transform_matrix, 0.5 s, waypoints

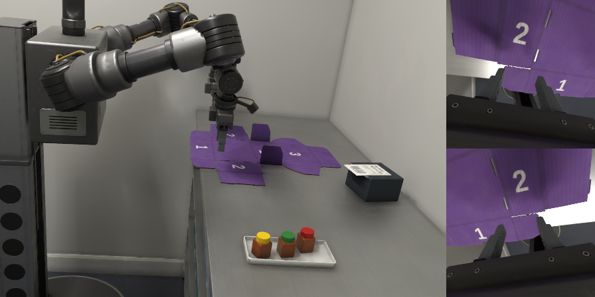R 493 -84 80, 2 16 -99, -10 -98 -16, 55. L 522 216 80, -1 -15 -99, -9 -98 15, 55. Base. Camera 227 -1357 543, 20 92 -35, 98 -17 11
right matrix: 0.995 -0.096 0.025 0.493 -0.099 -0.983 0.155 -0.084 0.009 -0.157 -0.988 0.080; gripper: 0.055
left matrix: 0.995 -0.095 -0.006 0.522 -0.095 -0.984 -0.154 0.216 0.009 0.154 -0.988 0.080; gripper: 0.055
base: 0.000 0.000 0.000

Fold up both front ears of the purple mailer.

right matrix: 0.995 -0.098 0.013 0.456 -0.099 -0.993 0.068 -0.089 0.006 -0.069 -0.998 0.040
left matrix: 0.995 -0.102 -0.006 0.486 -0.102 -0.992 -0.070 0.227 0.001 0.070 -0.998 0.039
base: 0.000 0.000 0.001
